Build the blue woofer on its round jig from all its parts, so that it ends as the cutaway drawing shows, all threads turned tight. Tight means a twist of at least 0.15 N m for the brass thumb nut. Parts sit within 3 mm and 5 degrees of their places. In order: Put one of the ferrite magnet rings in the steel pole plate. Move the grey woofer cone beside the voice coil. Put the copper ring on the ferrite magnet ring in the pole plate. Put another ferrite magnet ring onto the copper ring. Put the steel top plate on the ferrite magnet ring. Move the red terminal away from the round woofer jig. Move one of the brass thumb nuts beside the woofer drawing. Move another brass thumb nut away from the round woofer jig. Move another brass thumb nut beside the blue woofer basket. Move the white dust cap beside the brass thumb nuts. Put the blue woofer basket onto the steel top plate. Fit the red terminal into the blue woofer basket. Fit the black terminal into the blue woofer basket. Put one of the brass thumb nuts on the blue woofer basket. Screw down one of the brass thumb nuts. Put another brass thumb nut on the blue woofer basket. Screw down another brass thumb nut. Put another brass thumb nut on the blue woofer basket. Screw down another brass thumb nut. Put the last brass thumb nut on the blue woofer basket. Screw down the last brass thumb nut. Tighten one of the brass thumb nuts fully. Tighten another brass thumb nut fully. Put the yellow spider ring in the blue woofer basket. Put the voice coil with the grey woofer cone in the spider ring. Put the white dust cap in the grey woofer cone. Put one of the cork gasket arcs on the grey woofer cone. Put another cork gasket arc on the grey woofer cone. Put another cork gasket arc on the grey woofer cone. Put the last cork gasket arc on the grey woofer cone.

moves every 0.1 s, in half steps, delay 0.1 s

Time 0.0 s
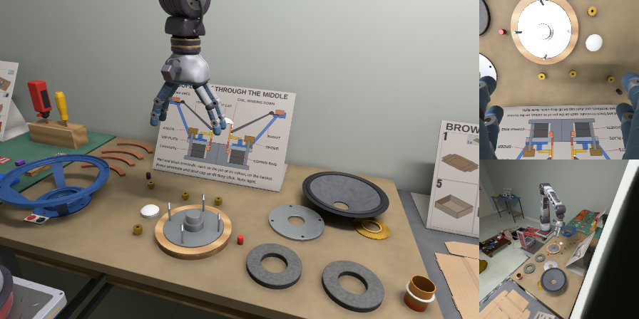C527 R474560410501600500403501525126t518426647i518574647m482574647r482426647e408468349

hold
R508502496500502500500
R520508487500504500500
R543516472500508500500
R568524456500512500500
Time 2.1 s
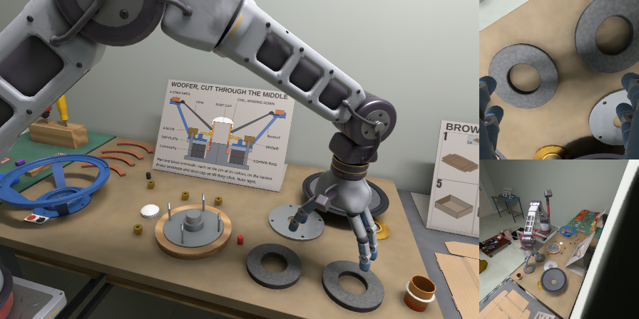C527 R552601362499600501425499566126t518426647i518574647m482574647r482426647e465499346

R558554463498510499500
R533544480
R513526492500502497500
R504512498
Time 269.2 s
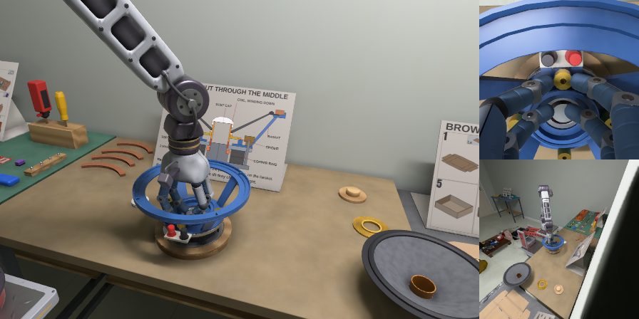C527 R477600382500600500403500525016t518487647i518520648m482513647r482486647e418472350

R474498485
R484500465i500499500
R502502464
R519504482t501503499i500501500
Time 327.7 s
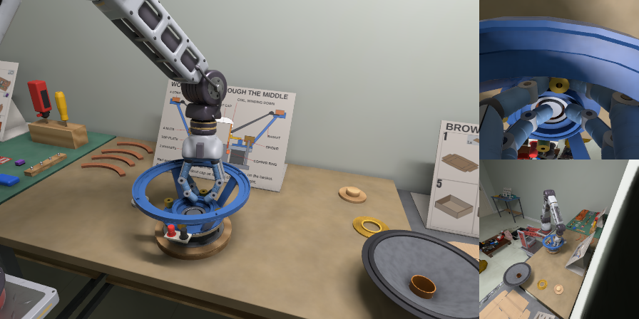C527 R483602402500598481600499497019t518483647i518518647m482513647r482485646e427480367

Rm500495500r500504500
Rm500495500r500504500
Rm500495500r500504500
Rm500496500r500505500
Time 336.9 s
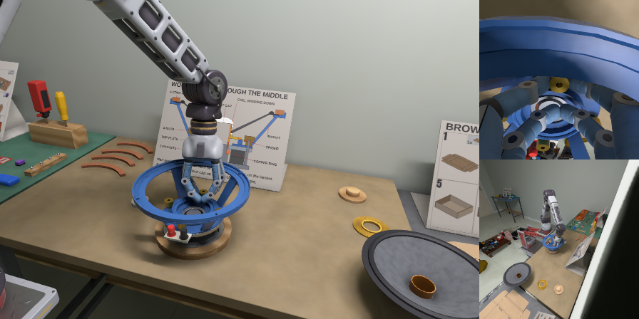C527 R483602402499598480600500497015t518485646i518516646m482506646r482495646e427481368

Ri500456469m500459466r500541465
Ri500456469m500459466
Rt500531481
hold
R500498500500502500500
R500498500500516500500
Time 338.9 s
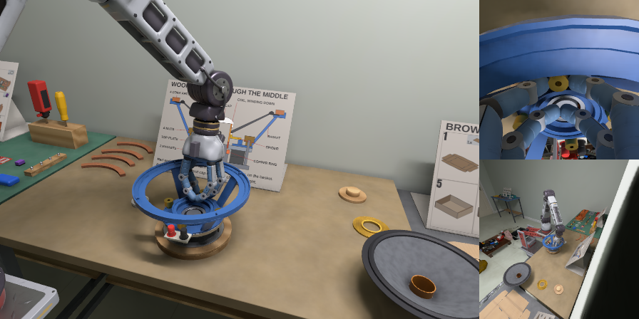C527 R481602402493598482593500463018t517483646i518517646m482507646r482494646e429481367

R506500499501450498500t500499499i500502499m500502499r500498499
R506500499501454498500t500497500i500504500m500503500r500497500
R503500500500470500500t500497500i500504500
Rt500499500i500502500m500503500r500497500
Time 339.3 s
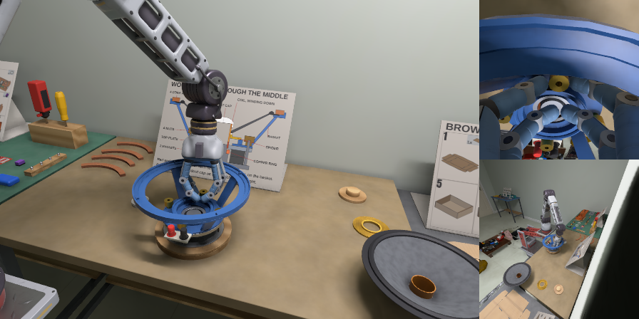C527 R482602402500598481600499495023t517481645i518520646m482509645r482492645e427480367

Rt501499501i500501501m500507501r500493501
Rt501500501i500500501m500509501r500490501
Ri500499501
hold
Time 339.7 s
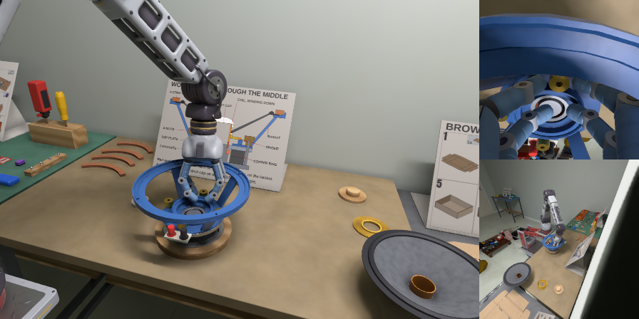C527 R483602402500598480600500497026t518480646i518521647m482517646r482484646e427480367

R500502500m500502500
Rr500499500
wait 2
Rt500503500i500496500m500496500r500503500
Rt500504500i500495500m500495500r500505500
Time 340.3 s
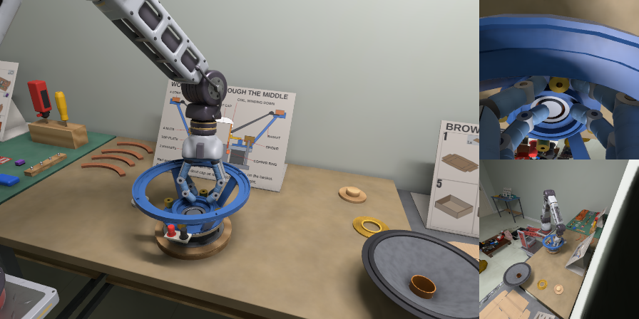C527 R482602402500598480600500497025t518480646i518520647m482520647r482480646e427481367

Rt500504500i500494500m500495500
Rt500504500i500499499m500495500r500505500
Rt500499500i500500499m500495500r500505500
Rt500499500m500495500r500505500
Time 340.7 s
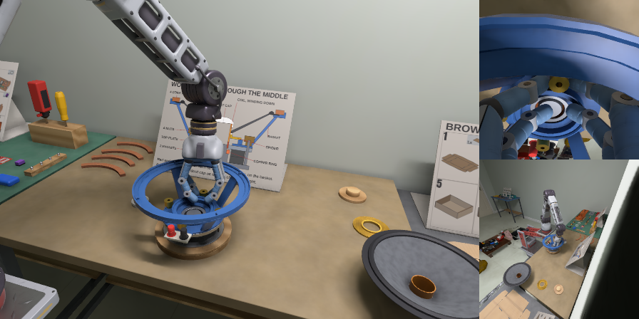C527 R483602402500598480600500497018t518483647i518518647m482514647r482485646e427481367

Rm500495500r500505500
Rm500495500r500505500
Rm500495500r500505500
Rt500501500m500499500r500501500
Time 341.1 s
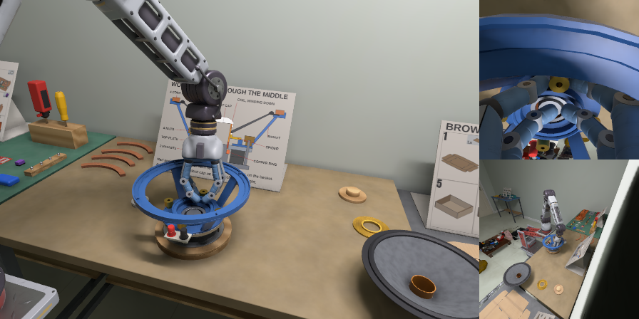C527 R483602402500598480600500497020t518483647i518518647m482508647r482491647e427481367

Rt500514494i500480492m500482490r500517490
Rt500526487i500464480m500466476r500533477
Rt500533480i500455468m500458464r500542465
Ri500456469m500459466r500540467
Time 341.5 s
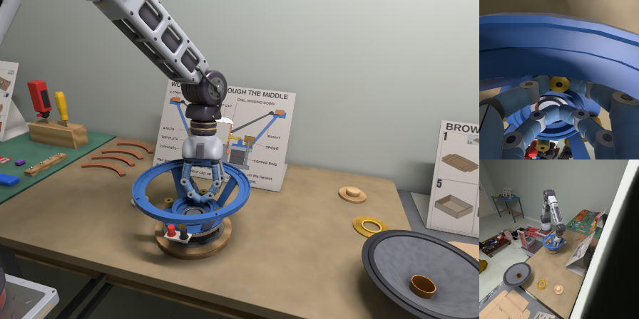C527 R483602402500598480600500497014t518486646i518516646m482505645r482495645e427481368

Ri500456469r500541467
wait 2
R498498503500516500500
R498498503500530500500
R498498503500538500500
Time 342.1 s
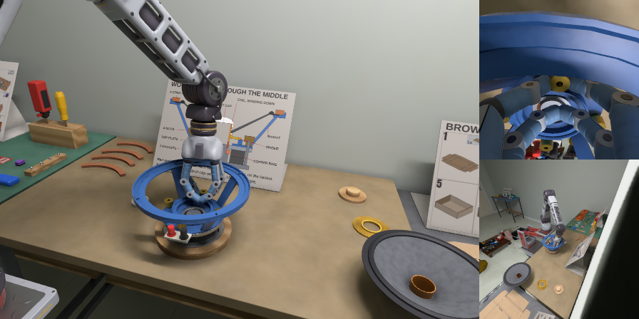C527 R482603401498598480599500490013t518487645i518515645m482504645r482495644e427481368

R496498502501540498500
R495498504501540498500
R498498503501536498500
R499498504502524501500
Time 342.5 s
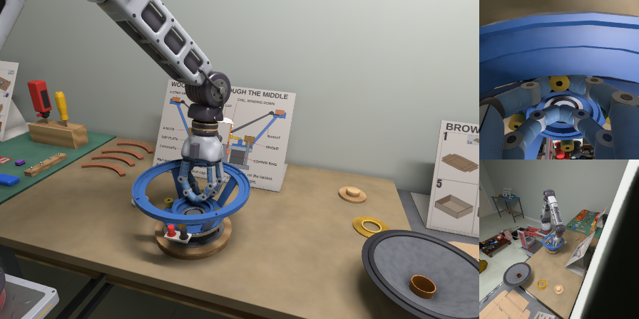C527 R481603402493598481593499464012t517487645i518515645m482504645r482495644e428481368

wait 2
Rt501524487i500465480m500467477r500533477
Rt501509497i500487495m500487494r500512494
R503498502501496498500t500499500i500499500m500499500r500501500
R503498502501488498500i500501500m500500499r500499500
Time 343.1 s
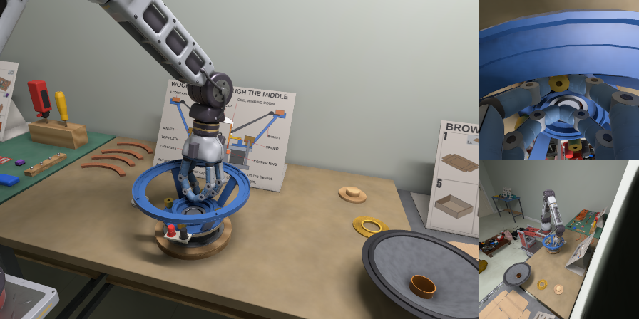C527 R481602402491598482591500458013t517486645i518515645m482505645r482495645e429481367

R504498501500472500500t500500499m500500499
R506498499500456500500t500500499m500500499r500500499
R507500500500450500500t500498499i500501499m500502499r500498499
R507500500500454500500t500497500i500503500m500503500r500497500
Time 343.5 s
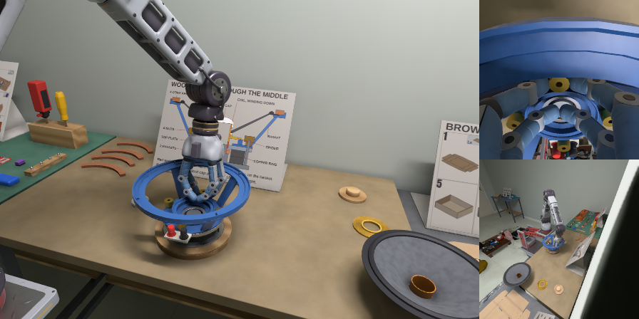C527 R482602402495598481597500475018t517483646i518518646m482507645r482493645e428481368

R504500501500472500500i500503499
Ri500502500m500503500r500497500
R500500500500498500500t501499501m500507501r500493501
Ri500500501m500509501r500491501
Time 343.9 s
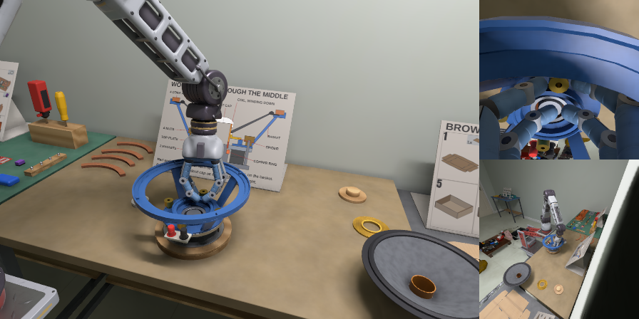C527 R483602402500598480600500497024t517481645i518520645m482510645r482490645e427481368

Rt501500501i500499501m500508501
Ri500501501m500499501r500501501
Rt501504500i500497500
Rt501505500i500496500r500504500
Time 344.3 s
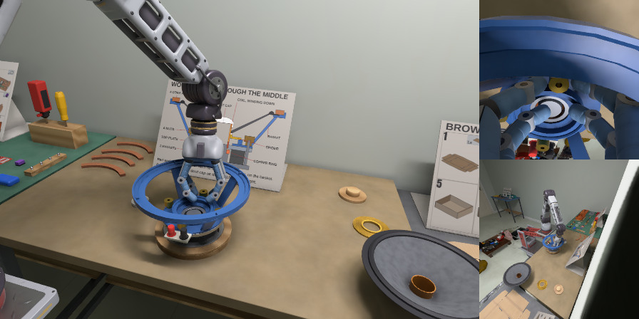C527 R483602402500598480600500497024t518480647i518521646m482518646r482482646e427481368

Rt500505500i500495500m500495500r500505500
Rt499500500i500496500m500495500r500505500
Rt500499500i500501500m500495500r500505500
Ri500501500m500494500r500505500
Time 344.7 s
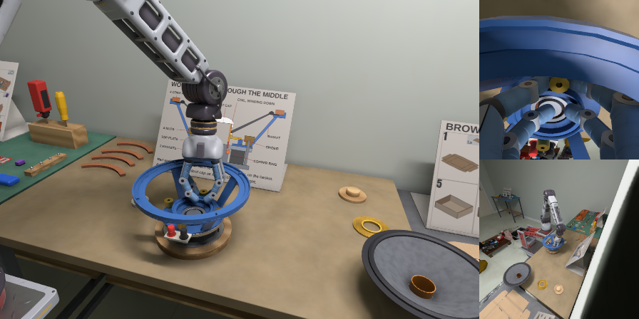C527 R483602402500598480600500497018t518484647i518518647m482512647r482488647e427481368

Rm500494500r500505500
Rr500505500
Rt500514494i500481492m500482490r500518490
Rt500527486i500463480m500466476r500534476
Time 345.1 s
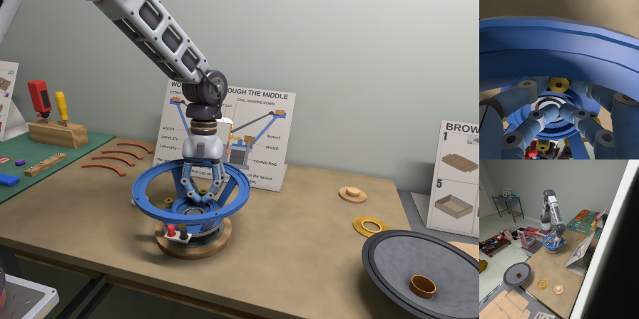C527 R483602402500598480600500497020t519483647i518518647m482507647r482493647e427481368

Rt500535479i500454468m500457462r500543463
R500500500m500458464r500542465
Rt500533480i500456469
Rr500541466
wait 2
R497500500500516500500
R496500499500532500500
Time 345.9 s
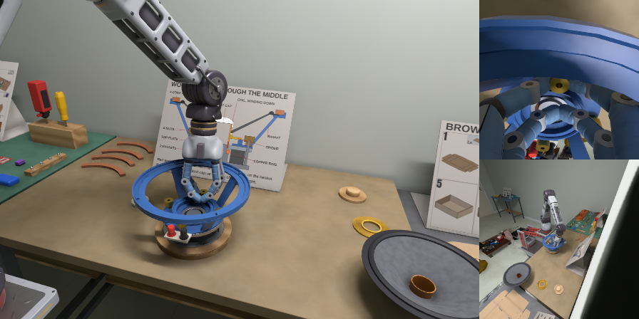C527 R483602402500598480600500497013t518486646i518515645m482504645r482495645e427481368

R494500501500538500500
R494500501500538500500
R496498502500540500500
R498498503500538500500
